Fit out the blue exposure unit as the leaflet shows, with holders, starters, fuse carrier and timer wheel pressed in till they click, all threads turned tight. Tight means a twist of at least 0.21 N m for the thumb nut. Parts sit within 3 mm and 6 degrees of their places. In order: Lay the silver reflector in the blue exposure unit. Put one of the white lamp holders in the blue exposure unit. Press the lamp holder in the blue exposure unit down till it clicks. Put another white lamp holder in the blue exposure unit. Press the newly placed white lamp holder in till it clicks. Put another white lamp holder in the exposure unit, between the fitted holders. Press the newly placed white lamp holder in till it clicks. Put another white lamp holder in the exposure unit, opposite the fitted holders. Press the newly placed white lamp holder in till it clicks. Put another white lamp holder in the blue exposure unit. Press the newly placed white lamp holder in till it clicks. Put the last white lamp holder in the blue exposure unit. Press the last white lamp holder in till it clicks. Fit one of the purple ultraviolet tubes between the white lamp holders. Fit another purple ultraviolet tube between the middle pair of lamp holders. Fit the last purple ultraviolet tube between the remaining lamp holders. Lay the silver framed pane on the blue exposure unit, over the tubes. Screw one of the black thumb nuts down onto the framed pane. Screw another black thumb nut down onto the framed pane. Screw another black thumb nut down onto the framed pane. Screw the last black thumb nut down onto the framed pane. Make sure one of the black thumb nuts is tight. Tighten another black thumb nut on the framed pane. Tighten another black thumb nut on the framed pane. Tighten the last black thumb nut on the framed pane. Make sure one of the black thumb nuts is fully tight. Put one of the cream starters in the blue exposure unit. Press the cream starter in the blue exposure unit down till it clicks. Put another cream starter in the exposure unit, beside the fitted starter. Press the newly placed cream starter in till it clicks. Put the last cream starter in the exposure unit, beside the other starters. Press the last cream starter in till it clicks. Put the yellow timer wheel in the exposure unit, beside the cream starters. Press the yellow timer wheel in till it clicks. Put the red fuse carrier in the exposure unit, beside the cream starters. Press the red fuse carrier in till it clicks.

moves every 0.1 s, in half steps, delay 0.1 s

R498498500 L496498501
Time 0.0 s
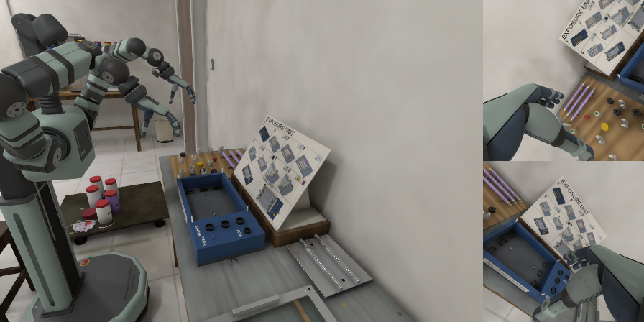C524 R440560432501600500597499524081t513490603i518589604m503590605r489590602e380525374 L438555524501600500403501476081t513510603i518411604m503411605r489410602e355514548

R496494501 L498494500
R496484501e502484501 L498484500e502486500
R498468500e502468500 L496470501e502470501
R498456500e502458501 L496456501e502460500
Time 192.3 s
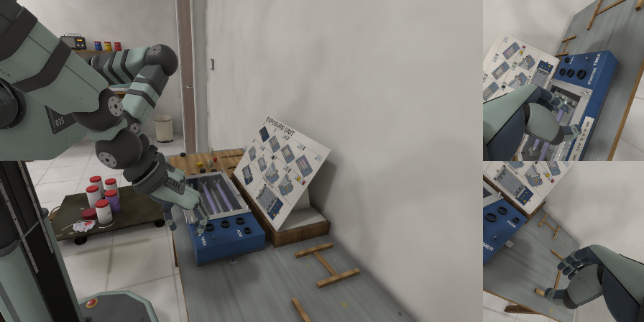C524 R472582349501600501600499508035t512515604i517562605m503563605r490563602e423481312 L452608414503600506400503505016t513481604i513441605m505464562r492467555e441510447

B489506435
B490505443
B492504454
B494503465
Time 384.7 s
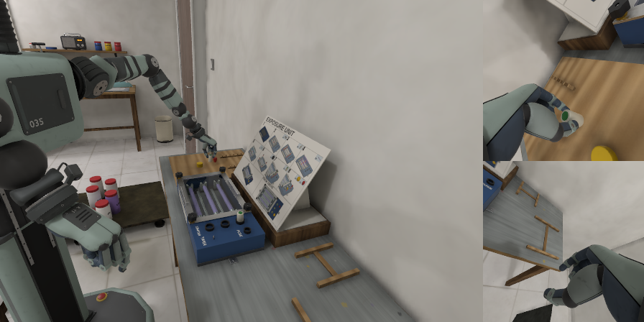C524 R448581326501600500598499481023t513515605i513564606m506537563r492534555e384498287 L465625538501600501401501490007t513473604i513445605m506463554r492465548e403520525

L487456400m500499499r500499499
L488456396e528440471
L495462397e528454471
L501470397
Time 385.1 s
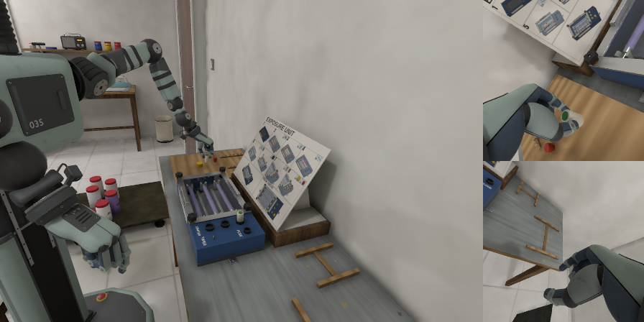C524 R448582325501600500598499481023t513515605i513564606m506537563r492534555e384498287 L463616516501600502401501490007t513473604i513445605m506462553r492464547e409506519

L509480395
L515486396
L521492395498502500500
L527496395
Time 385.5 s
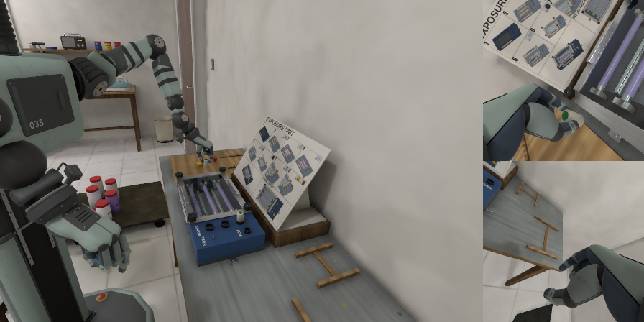C524 R448582326501600500598499481023t513515605i513564606m506537563r492534555e384498287 L466612493501600501401501490007t513473604i513445605m506462553r492464547e414502515

L529496397e569512451
L529496395500500498500e580508430
L530498392e584500411
L529498395e577500400
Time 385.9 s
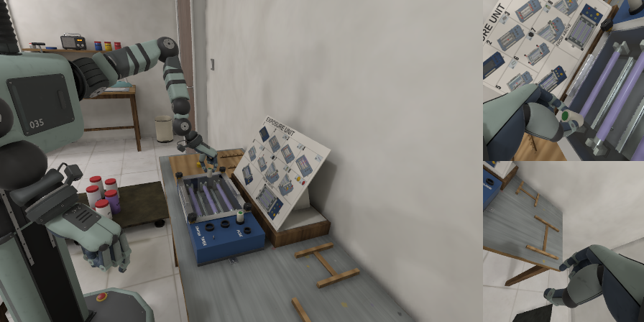C524 R448582326501600500598499481023t513515605i513564606m506537563r492534555e384498287 L473612470502600501400502491007t513473604i513445605m506462553r492464547e429504504

L529498393500502500500e566502396
L529496395
L529498397
L529498397500500498500
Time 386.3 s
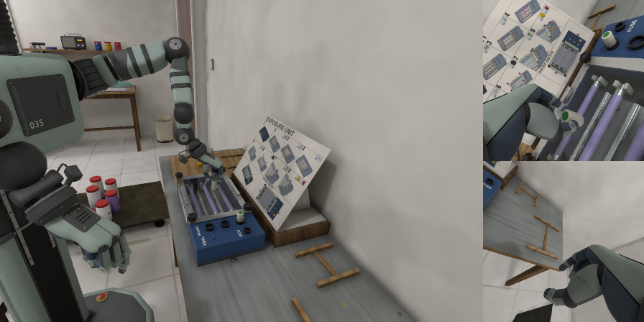C524 R448582325501600500598499481023t513515605i513564606m506537563r492534555e384498287 L480612446502600501400502492007t513473604i513445605m506462553r492464547e444504481

L529498395
L527498397
L529500397
L528502401e507530422
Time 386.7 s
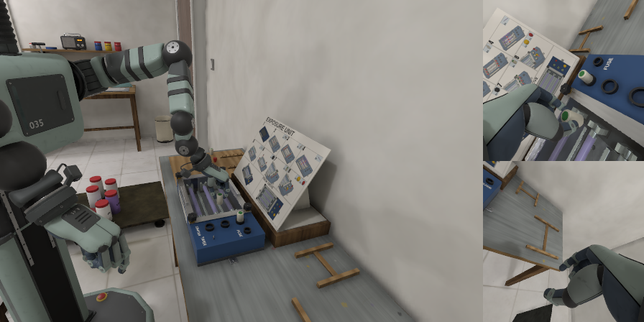C524 R448582325501600500598499481023t513515605i513564606m506537563r492534555e384498287 L487612423502600500400503492007t513473604i513445605m506462553r492464547e449507459

L524508416e503534434
L517516439500502498500
L507512470
L501504494
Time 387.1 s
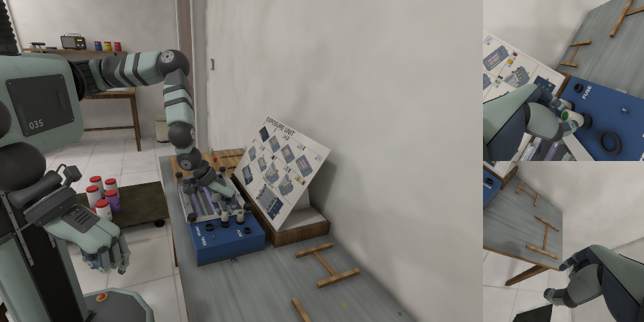C524 R448582325501600500598499481023t513515605i513564606m506537563r492534555e384498287 L492614406503600500400503493007t513473604i513445605m506462553r492464547e450513444

hold
hold
L499498502
hold
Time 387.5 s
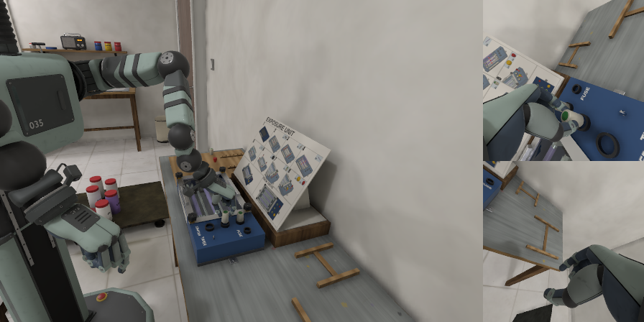C524 R448582325501600500598499482023t513515605i513564606m506537563r492534555e384498287 L492615406503600500400503493007t513473604i513445605m506462553r492464547e450514443

L499498502
L499498504
hold
hold
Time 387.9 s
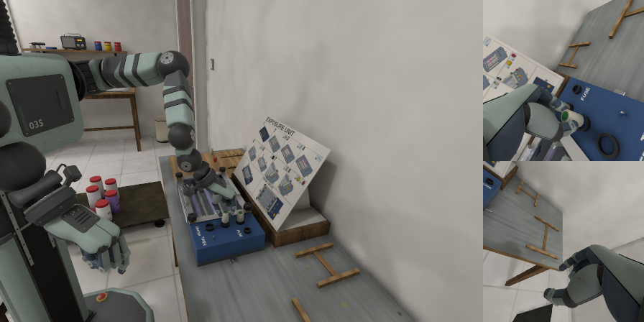C524 R448582325501600500598499481023t513515605i513564606m506537563r492534555e383498287 L492615406503600500400503493007t513473604i513445605m506462553r492464547e450514443

hold
L497504503498498499500t502485496i503517494
L495510503t502483495i503519493r500499500
L495510505t502482494i503519492
L497508503t502481493i502520492
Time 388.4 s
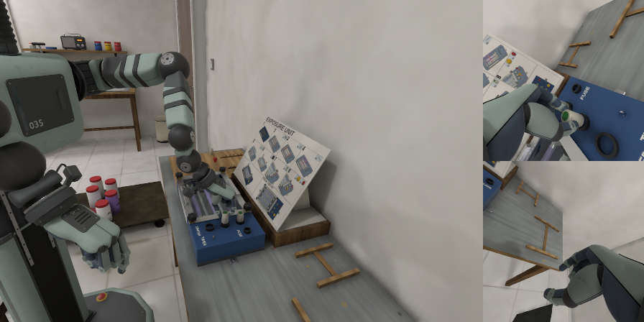C524 R448582325501600500598499481023t513515605i513564606m506537563r492534555e383498287 L492616406504600499400504492007t513474604i514446605m506462553r492464547e450515443

L499508502
L499508502
hold
hold
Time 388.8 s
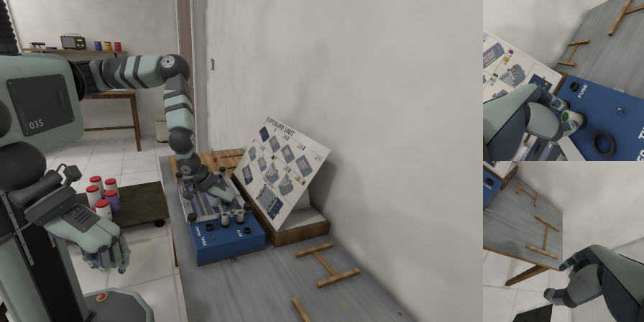C524 R448582325501600500598499481023t513515605i513564606m506537563r492534555e383498287 L492618406504600499400504492007t513474604i513446605m506462553r492463547e450516443

L497500503
hold
hold
hold
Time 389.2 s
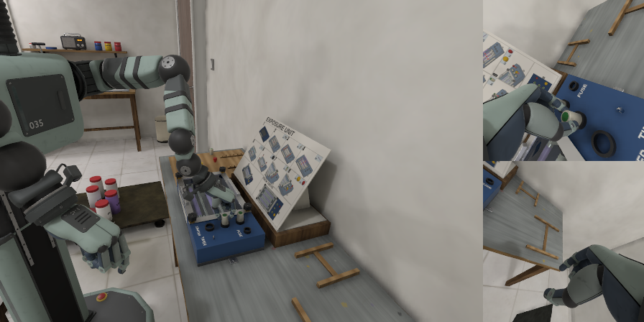C524 R448582325501600500598499481023t513515605i513564606m506537563r492534555e383498287 L492618406504600499400504492007t513474604i513446605m506462553r492463547e450517443

hold
hold
L497498503
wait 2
Lt501485495i502514495
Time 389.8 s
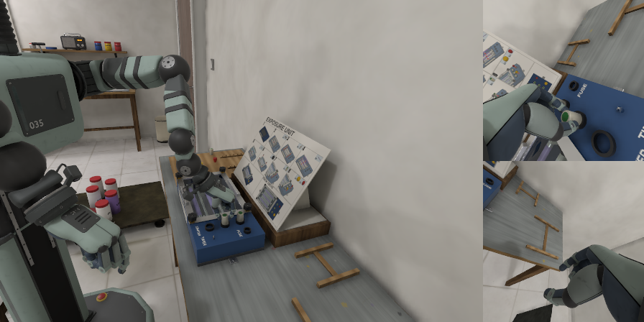C524 R448582325501600500598499481023t513515605i513564606m506537563r492534555e383498287 L492618406504600499400504492007t513474604i513446605m506462553r492463547e450516443

Lt501495499i501505499
Lt500501500i500499500
hold
Lt500501500
Lt500501500i500500499
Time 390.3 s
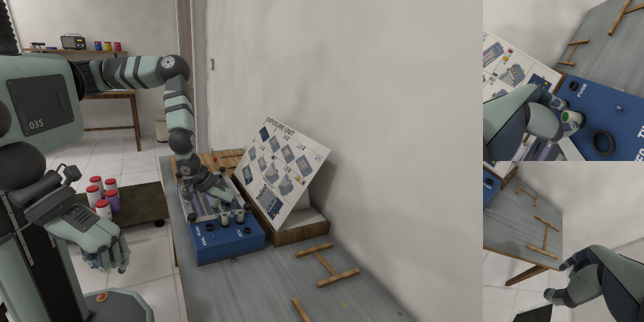C524 R448582325501600500598499481023t513515605i513564606m506537563r492534555e383498287 L492618406504600499400504492010t513475605i512444605m506462553r492463547e450516443

Lt500503500i500498500
Lt500504500i500497500
Lt500503500
Lt500503500i500499500m500501503r500501503
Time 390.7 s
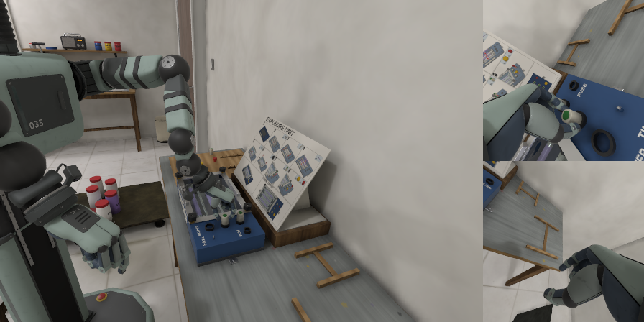C524 R448582325501600500598499481023t513515605i513564606m506537563r492534555e383498287 L492618406504600499400504492014t513478605i512442605m506462553r492463547e450516443

Lt500501500m500501506r500502505
L499490502m500502506r500502505
L497480503m500500505r500502505
L497474503500500502500m500500504r500501504
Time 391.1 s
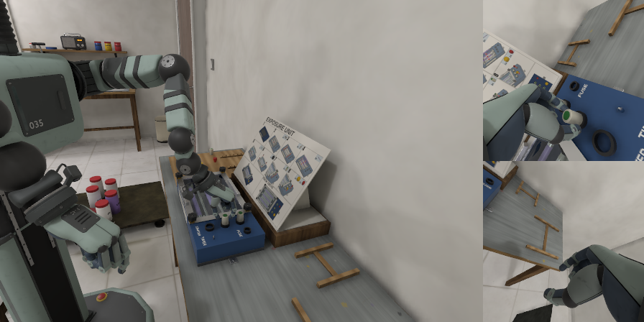C524 R448582325501600500598499481023t513515605i513564606m506537563r492534555e383498287 L492617406504600499400504492015t513480605i512441605m506464559r492466552e450516443

L494476501501500506500
L482484502
L472494502
L478502501
